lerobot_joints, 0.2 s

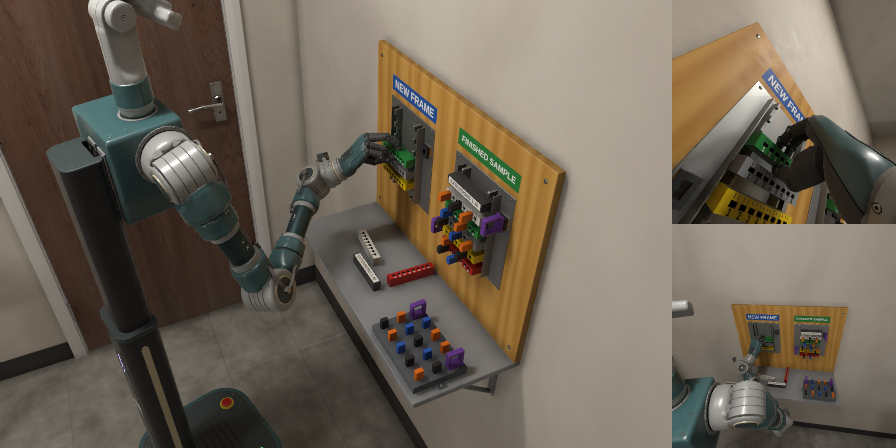R joints 15 16 -32 105 -90 -64 81, 596 -178 1190, 82 -55 -16, 13 -8 99, 14, tips 16 31 124, 27 59 125, 6 60 124, -10 43 56, -22 42 51. Torso joints 844. Base. Camera -281 -1131 1974, 46 64 -62, 80 -60 -3
{"j1.pos": 15.0, "j2.pos": 15.9, "j3.pos": -31.6, "j4.pos": 105.4, "j5.pos": -90.0, "j6.pos": -64.1, "j7.pos": 80.7, "grip.pos": 14, "thumb_x.pos": 15.8, "thumb_y.pos": 30.9, "thumb_z.pos": 124.1, "index_x.pos": 26.6, "index_y.pos": 59.3, "index_z.pos": 124.6, "middle_x.pos": 5.9, "middle_y.pos": 59.6, "middle_z.pos": 124.0, "ring_x.pos": -10.1, "ring_y.pos": 43.0, "ring_z.pos": 56.1, "little_x.pos": -21.9, "little_y.pos": 42.1, "little_z.pos": 50.9, "t1.pos": 844.5, "forward.pos": 0.0, "left.pos": 0.0, "turn_left.pos": 0.0}

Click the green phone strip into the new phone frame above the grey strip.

{"j1.pos": 16.0, "j2.pos": 16.0, "j3.pos": -31.1, "j4.pos": 103.8, "j5.pos": -89.5, "j6.pos": -63.4, "j7.pos": 81.4, "grip.pos": 1, "thumb_x.pos": 22.5, "thumb_y.pos": 76.9, "thumb_z.pos": 97.1, "index_x.pos": 20.1, "index_y.pos": 37.9, "index_z.pos": 114.6, "middle_x.pos": 4.8, "middle_y.pos": 38.4, "middle_z.pos": 111.9, "ring_x.pos": -10.2, "ring_y.pos": 43.1, "ring_z.pos": 56.1, "little_x.pos": -21.5, "little_y.pos": 42.2, "little_z.pos": 50.8, "t1.pos": 844.5, "forward.pos": 0.1, "left.pos": 0.0, "turn_left.pos": 0.0}
